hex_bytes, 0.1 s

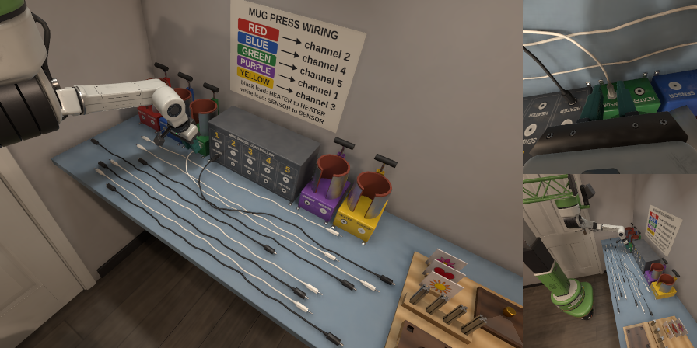R -196 678 836, 18 94 29, -84 0 54, 27. Base. Camera 736, 5 69 72, 100 -8 0

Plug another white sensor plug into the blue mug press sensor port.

86585975A79B8006F0CC5800800800
